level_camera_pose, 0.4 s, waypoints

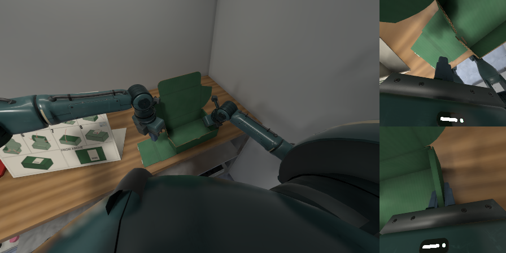R 95 523 468, -25 85 46, 89 1 46, 9. L -148 446 313, -1 100 0, 88 1 -48, 0. Base. Head -20 50. Camera 545, 0 76 64, 100 0 0
R524631367475585546589501546009 L463612328499600500588501452000 B500500500 E500500

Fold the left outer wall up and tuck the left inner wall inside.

R524635367474584547588501547008 L456614325500600500598500480000
